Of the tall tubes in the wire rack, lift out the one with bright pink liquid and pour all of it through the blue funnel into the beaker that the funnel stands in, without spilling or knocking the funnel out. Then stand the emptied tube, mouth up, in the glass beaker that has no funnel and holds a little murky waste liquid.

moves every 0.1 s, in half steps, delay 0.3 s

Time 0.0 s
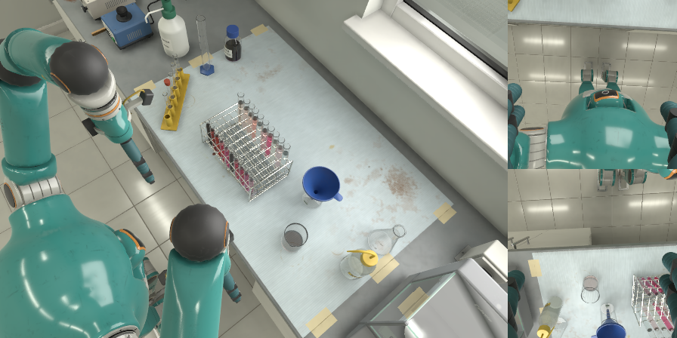C565 R487661273500600500441500580126t500425646i512574647m488574647e478636206 L443648327500600500559500419126t500575645i512426647m488426647e390627363

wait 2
R498500498500500502500
R498500496502500504500
R498500494504498506500e497502490
R496500492504498508500
R494500490506498510500e497504482
R491500488509498512500e495504476
R489500487511496513500e495506474
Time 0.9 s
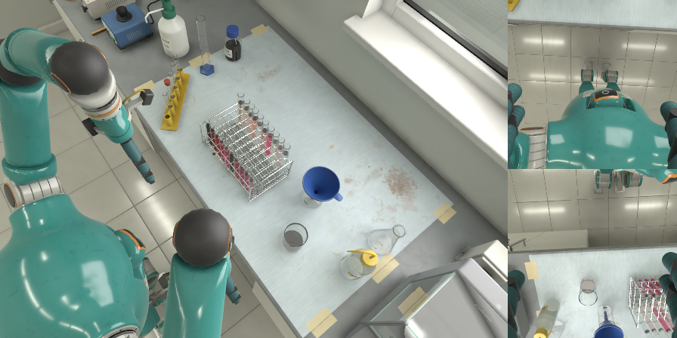C565 R487661272498600502440497580126t500425646i512574647m488574647e478636205 L443648327500600500559500419126t500575645i512426647m488426647e390628363

R489500487511496517500e497510472
R487500487515494519500e498512470
R485498485517494521500e498514466
R483494485519494523500e500518464
R483492485521492527500e502520464
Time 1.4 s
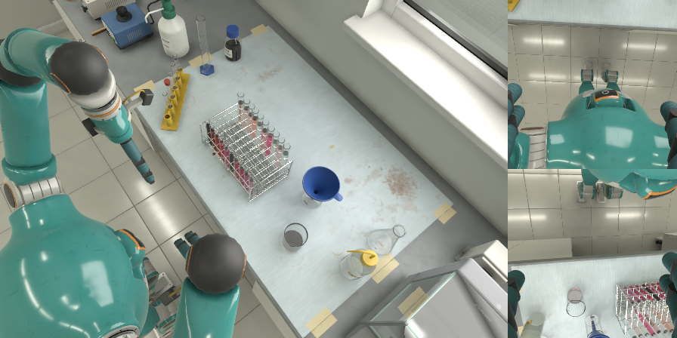C565 R483661269483598511439481577126t500425646i512574647m488574647e477638199 L443648327500600500559500419126t500575645i512426647m488426647e390628363

R483492487525492529500e502522462
R481488487528492531500e504526460
R481484487530490533500e506530462
R483478489534488534500e508534464
R484474491536488538500e512538465
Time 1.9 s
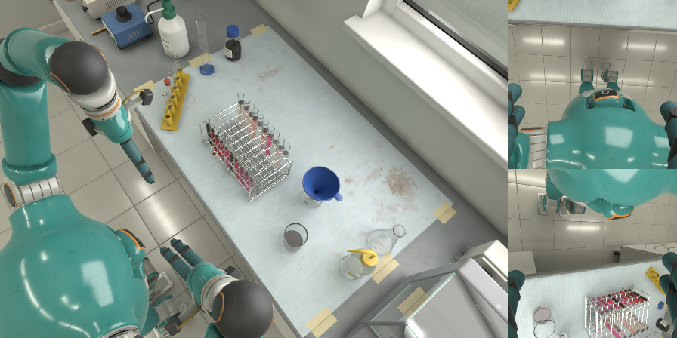C565 R478659265459587529442451565126t500425646i512574647m488574647e477643189 L443648327500600500559500419126t500575645i512426647m488426647e390627363

R486468491538490540500e514540465
R489464489540490542500e518542469
R495460488542488544500e523544475
R501456490542488546500e527546481
R510452494540488546500e529546487
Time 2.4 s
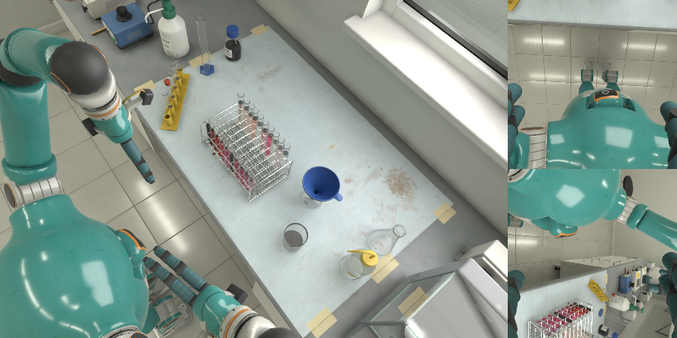C565 R473651263430554547460416537126t500425646i512574647m488574647e479653179 L443648327501600500559500419126t500575645i512426647m488426647e390627363

R516450493540490548500
R524450495539490552500
R532450498537490554500e538546502
R542454504533492556500e543546510
R549458512527492557500
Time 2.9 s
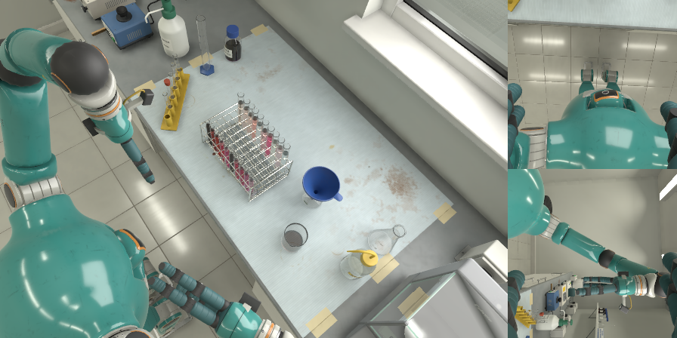C565 R475637260413498549501400498126t500425646i512574647m488574647e486665174 L443648327500600500559500419126t500575645i512426647m488426647e390628363

R555464523523492557500
R562472533517494557500e542526530
R562482545509494556500e538516534
R559488557503494556500e536512538
R556500571497494554500e536510542
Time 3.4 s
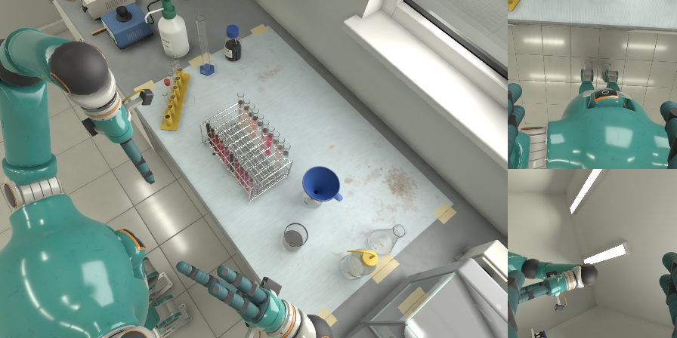C565 R488624263426442535552418475126t500425646i512574647m488574647e498676177 L443648327500600500559500419126t500575645i512426647m488426647e390628363

R550510582489494551500e532504544
R543518592482496547500e528496547
R533530600478496545500e526494549
R521536605474496541500e520486547
R511548608468498536500e516482547
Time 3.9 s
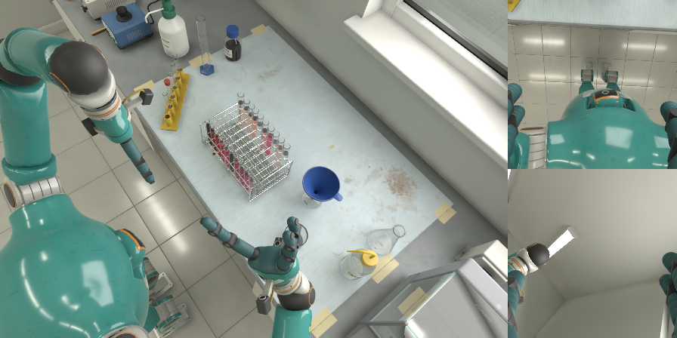C565 R504623282461414534586453480126t500425646i512574647m488574647e508679188 L443648327500600500559500419126t500575645i512426647m488426647e390627363

R501556604465498530500e512476547
R495562600463498526500e508470546 Le496496500
R489568595459498522500e504468544 Le498500500
R484578589459500520500e502470542
R480576577459502516500e498468538
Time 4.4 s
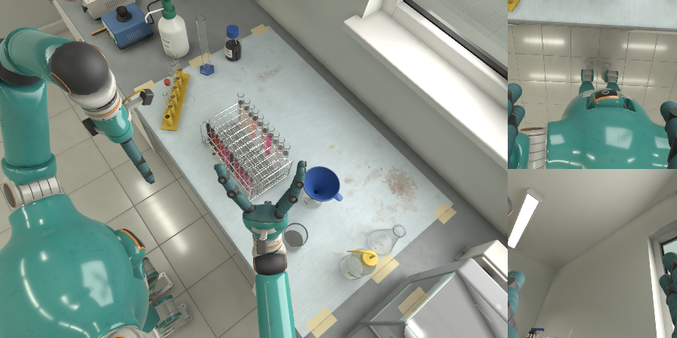C565 R508635311488418556598480492126t500425646i512574647m488574647e514676202 L443648327501600500559500419126t500575645i512426647m488426647e390627363

R477576565461502512500e494462534
R479576555460502508500e492464532
R482578547462502506500e491466528
R486576537464504504500e489466525
R487572529466504504500e487466523
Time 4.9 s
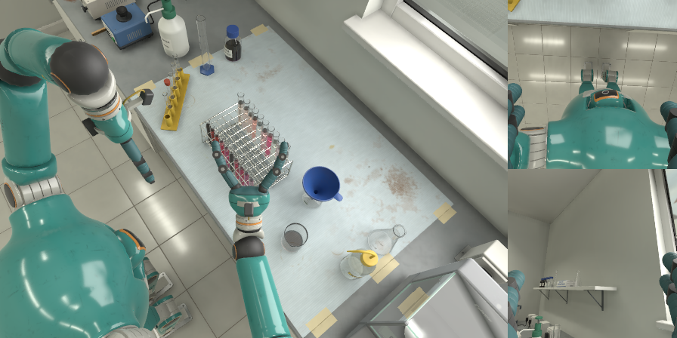C565 R503656334500444583600493496126t500425646i512574647m488574647e514666214 L443648327500600500559500419126t500575645i512426647m488426647e390627363

R489566521468504502500e485468523
R491556512472504501500e485470517
R492554508474504501500e487474515
R498548506478504499500e489478513
R500538502482504499500e489480511
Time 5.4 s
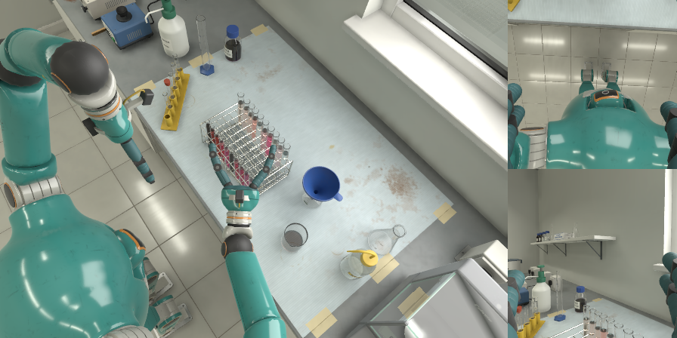C565 R500676342504472596600495494126t500425646i512574647m488574647e511658221 L443648327500600500559500419126t500575645i512426647m488426647e390627363

R500532500484504501500e490484508
R498526498486504499500e492486504
R500520498490502499500e492488506
R502512500
R502504500498500500500
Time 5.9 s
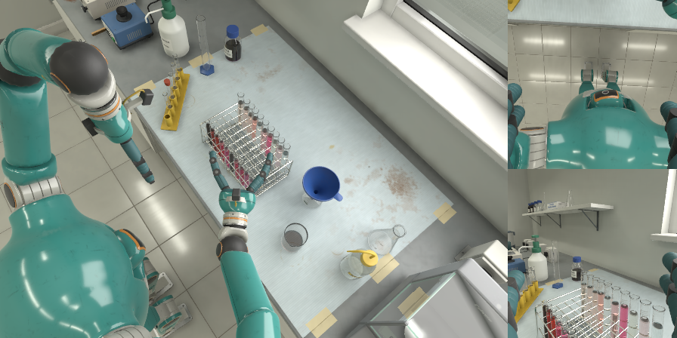C565 R500688343508490599599494491126t500425646i512574647m488574647e508652225 L443648327500600500559500419126t500575645i512426647m488426647e390627363

R500502500
hold
hold
hold
Rt500508500i500492500m500492500 L504498506500496500500t500492500i500509500m500509500
R500498502500502500500t500512500i500488500m500488500e504508500 L511498511500492498500t500488500i500512500m500512500
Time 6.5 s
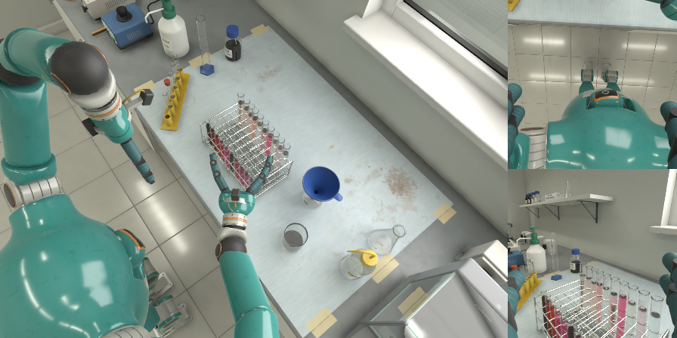C565 R500690343509493599599493491126t500425646i512574647m488574647e507651225 L443648327500600500559500419126t500575645i512426647m488426647e390627363

R500498504t500511500i500489500m500489500e508512498 L523498519500486498500t500489500i500511500m500511500
R502500506t500509499i500490499m500490499e506508500 L534498530500480496500t500491500i500511500m500511500
R502500508t500507500i500489500m500489500e504506504 L546502542500472494500t500493500i500511500m500511500
R501502510t500506500i500489500m500489500e502504508 L555510551500466494500t500494500i500511500m500511500
R501500512t500506500i500488500m500488500 L563516557500460492500t500494500i500511500m500511500e520508501
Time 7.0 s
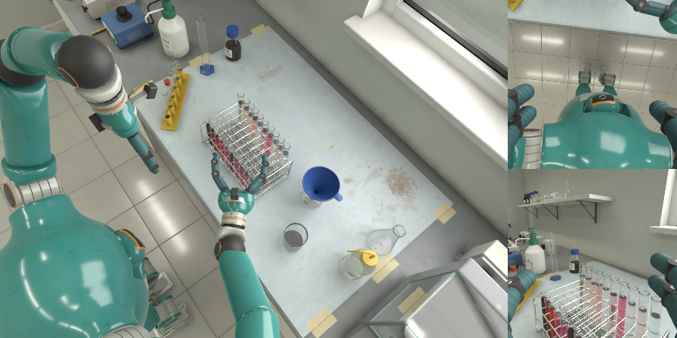C565 R500690344510493599599493490107t500437646i512561647m488561647e508652225 L446647330502600500565499424107t500563646i512438647m488438647e390627363

R501500512t500507500i500489500m500489500 L571522560500456492500t500494500i500511500m500511500e524508501
R501502512t500507500i500489500m500489500 L573530562500456492500t500493500i500511500m500511500e528512505
R503504512t500508500i500488500m500488500 L573540562499456490500t500492500i500510500m500510500e530518508
R503504514t500509500i500488500m500488500 L575552562499456490500t500491500i500505500m500505500e531522510
R501502514t500509500i500495500m500495500 L575558560500456492500t500491500i500504500m500504500e534522508
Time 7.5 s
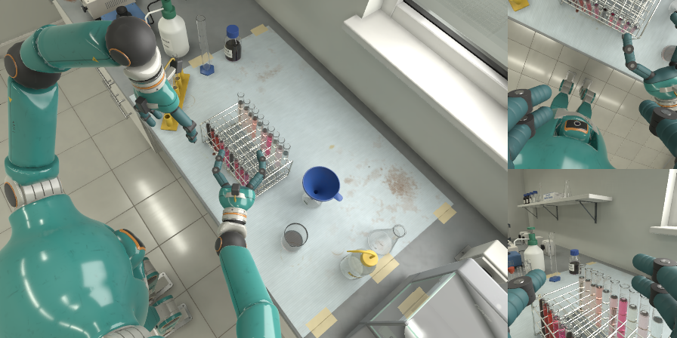C565 R500690347509493599599493490080t500447646i512544647m488544647e509652228 L463651345508600501588494452081t500553646i512455647m488455647e396630364

R501498512t500509500i500495500m500495500 L575562556500454492500t500491500
R501502510t500511500i500496500m500496500 L577572554499454490500t500500499i500504499m500504499
R501504512t500502499i500497499m500497499 L579578556499456490500t500491498i500509498m500509498
R501502514t500510498i500490498m500490498 L579578554499456490500t500497500i500502500m500502500
R503502512t500502500i500499500m500499500 L581578552499454490500t500489499i500505500m500505500
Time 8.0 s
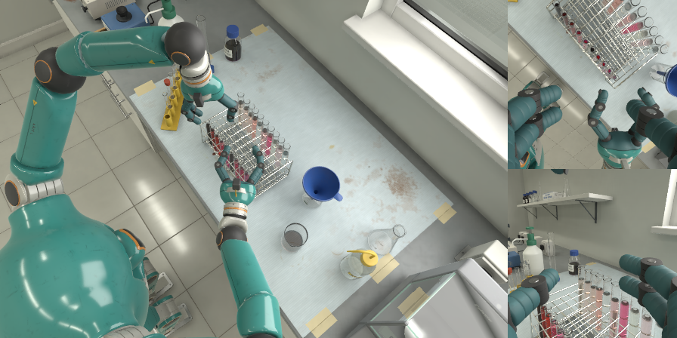C565 R500690350510493599599493490055t500460646i512533647m488533647e509652231 L484666361514599505599486493060t500541646i512463647m488463647e406635366

R503502512t500510498i500494499m500494499 L581576550500456492500t500501501i500495501m500495501
R501502512t500501501i500504501m500504501 L578572546500458492500t500502500
R501502510 L574568542500460492500
R500502508t500498501i500504501m500504501 L562560535500466492500
R502502506 L549552528500474494500
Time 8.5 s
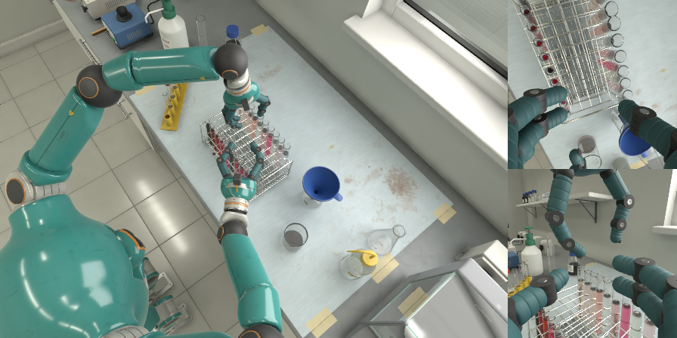C565 R501691354509493599599493490038t500470644i512526646m488526646e509653235 L506687376519598510592479534050t500535645i512467646m488467646e421647366

R500500506 L537540518502480496500
L527532511502488496500
L514520505500494498500
R500500500 L504512502
L502506498
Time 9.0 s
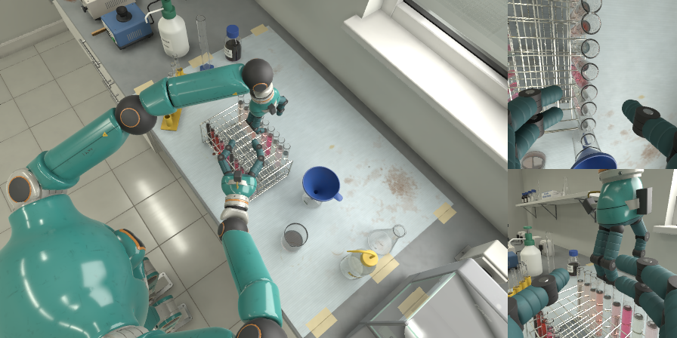C565 R501692356509493599599493490043t500469645i512530647m488530647e509653237 L520701383520597515578475557056t500537645i512464647m488464647e437663358

hold
hold
L500506500t500496500i500504500m500504500
L500514498t500495500i500505500m500505500
L502526496t500495500i500505500m500505500
L502536496t500495500i500505500m500505500
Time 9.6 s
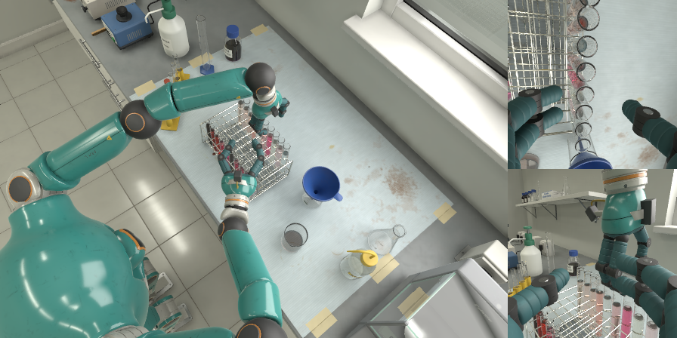C565 R501692356510493599599493490043t500469645i512530647m488530647e509653237 L521704384520597515577474558056t500537645i512464647m488464647e439666357

L500542496t500495500i500505500m500505500
L500540496t500495500i500505500m500505500
L500532498t500495500i500505500m500505500
L500524498t500495500i500505500m500505500
L500514500t500495500i500505500m500505500
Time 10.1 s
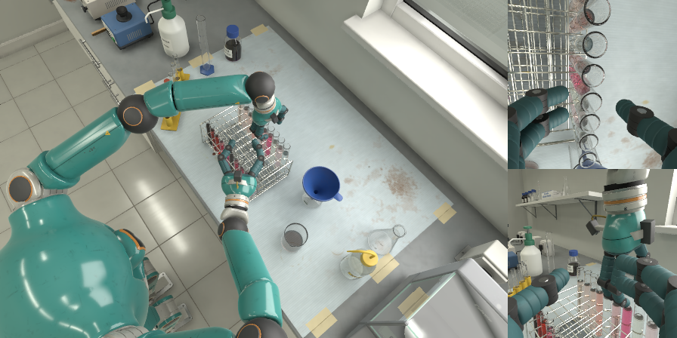C565 R501692356509493599599493490043t500469645i512530647m488530647e509653237 L522712383520597515577475558043t500530645i512470647m488470647e437666361

Lt500495500i500505500m500505500
Lt500495500i500505500m500505500
Lt500495500i500505500m500505500
Lt500495500i500505500m500505500
Lt500495500i500505500m500505500
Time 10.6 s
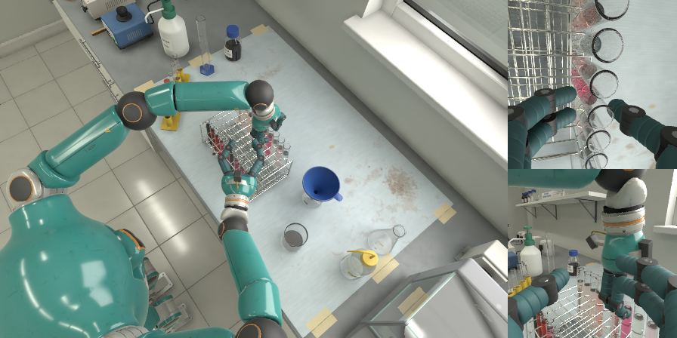C565 R501692356509493599599493490043t500469645i512530647m488530647e509653237 L522717383520597515577474558028t500523645i512478647m488478647e436667364

Lt500495500i500505500m500505500
Lt500501500i500501500m500505500
Lt500501500m500505500
Li500500499m500506500
Lm500506500
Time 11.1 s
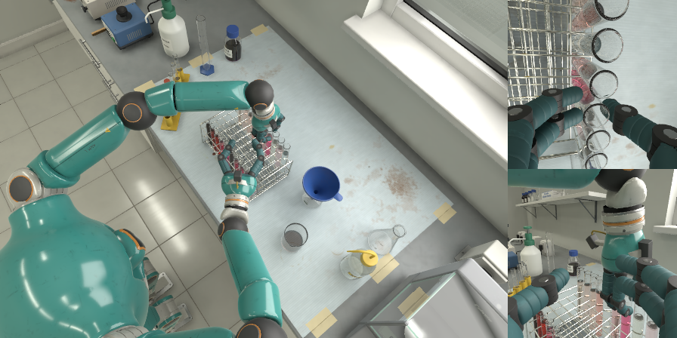C565 R501692356509493599599493490043t500469645i512530647m488530647e509653237 L522717383520597515577474558015t500516646i512483647m488485647e436667364

Lt500495499i500504499m500503499
Lt500489496i500508498m500506497
Lt500486494i500511496m500508495
Lt500486494i500511496m500510495
L500494500t500486494i500512496m500511495
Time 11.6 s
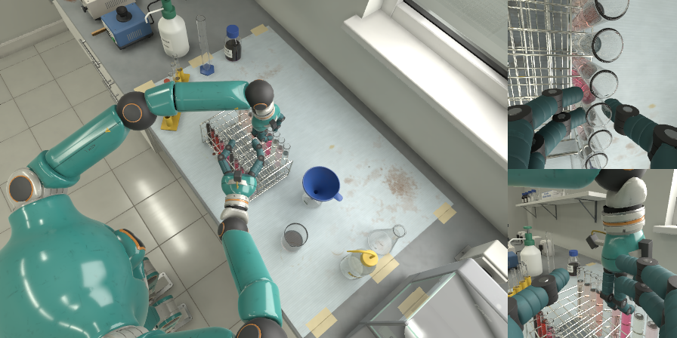C565 R501692356509493599599493490043t500469645i512530647m488530647e509653237 L522717383520597515577475558014t500518646i512484647m488490648e436667364

R498498500 L500486500502500498500
R498496498 L498476498504500496500e490476499
R498496496 L496466496506500494500e480466501
R498496494 L496462496504500494500e482468501
R498496494 L496462496504500496500t500484493i500513495m500511495
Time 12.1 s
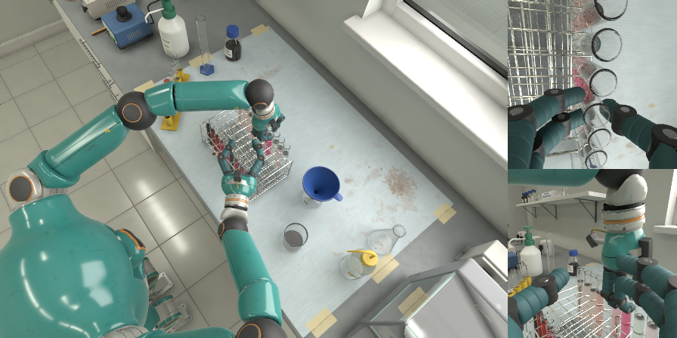C565 R501692356510493599599493490043t500469645i512530647m488530647e509653237 L522716383521597516577474558010t500515645i512485646m488490646e436666363

R498492494 L496454498504500496500t500482492i500515494m500512495
R498494494 L494452494504500494500t500480491i500517493m500513494
R498494494 L490448493504500494500
R498494496 L486448491506500492500
R498496498 L485450489506500492500
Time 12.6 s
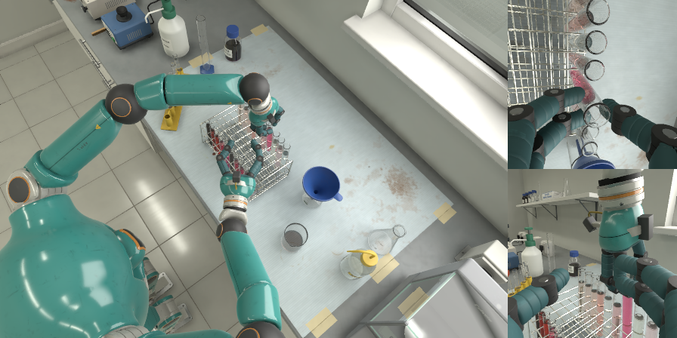C565 R500690354510493599599493490043t500469645i512530647m488530647e509652236 L520706382525595519576469557010t500515645i512485646m488491646e432659363

R498498498 L483454487
L477454481500500502500
L469450476496500506500
L456448468493500510500
L450452464489500515500t500482491i500518492
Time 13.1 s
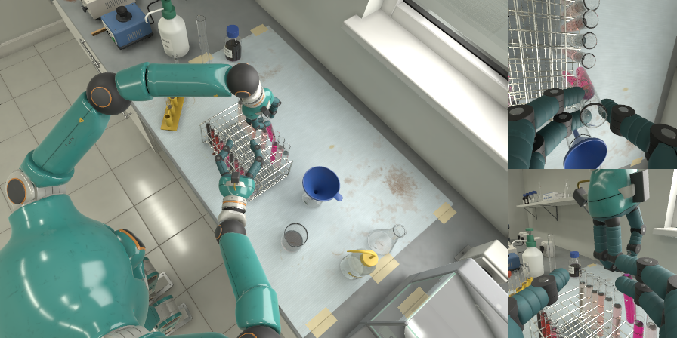C565 R500689353509493599599493490043t500469645i512530647m488530647e508652234 L517692379531592523574462555008t500514645i512485647m488492646e425650363

L450460462489500515500
L456472466491500514500
L469482476493500510500
L481490485494500506500
L490496493t500486493i500517493m500509496
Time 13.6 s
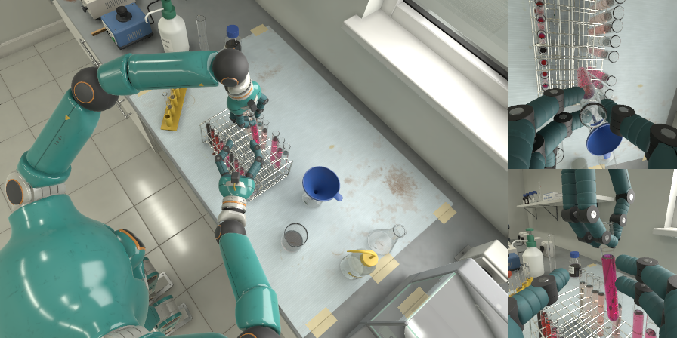C565 R500689353509493599599493490043t500469645i512530647m488530647e508652234 L505680370522596516577473558008t500514645i512485647m488492646e421643361

Lt500489495i500515494m500506497
hold
hold
R501498512498500500500
R501496526
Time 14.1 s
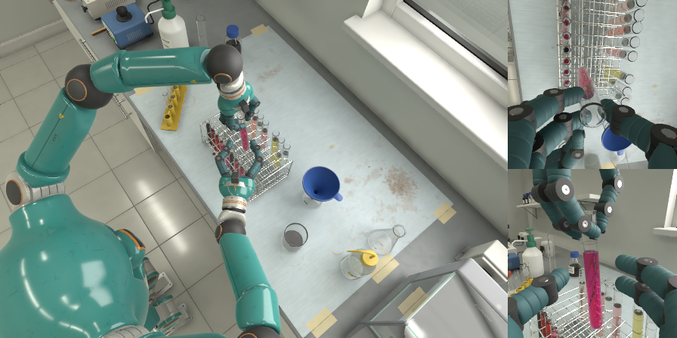C565 R500689353510493599599493490043t500469645i512530647m488530647e508652234 L500677366516598512578480559008t500514644i512485647m488492646e419642360

R502494540496500498500
R504494546
R502494540496500498500e486488537
R502496530
R501496516
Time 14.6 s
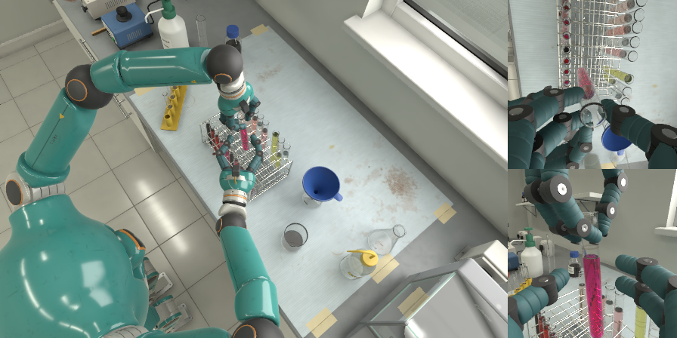C565 R500688357509495599599493490043t500469645i512530647m488530647e507651238 L500677366516598512578480559009t500514645i512485647m488492645e419642360

hold
hold
hold
Rt500504500i500495500m500495500
R500500502t500505500
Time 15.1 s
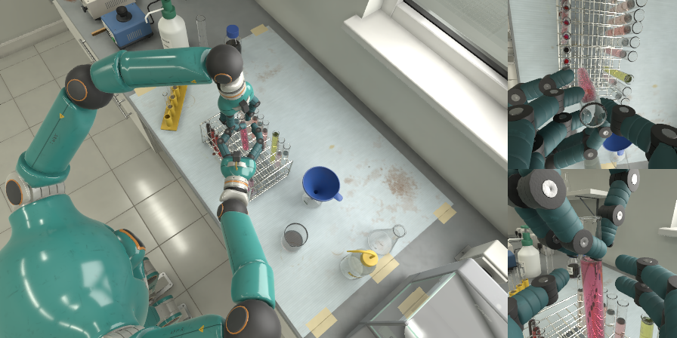C565 R500687365509497600599491490043t500469645i512530647m488530647e505649244 L500677366516598512578480559009t500514645i512485647m488492645e419642360

Rt500505500i500495500m500495500
Rt500505500i500495500m500495500
Rt500505500i500495500m500495500
Rt500505500i500495500m500495500
Rt500505500i500495500m500495500 Li500516493m500506498
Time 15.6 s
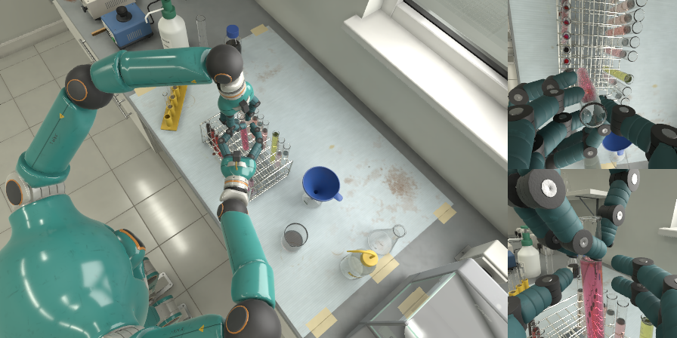C565 R500687365509497600599491490035t500473645i512525647m488525647e505649244 L500677366516598512578480559009t500514645i512485647m488492645e419642360

Rt500505500i500495500m500495500
Rt500505500i500495500m500495500
Rt500505500i500495500m500495500
Rt500500499i500497500m500499500
Rt500509496i500493497m500493497
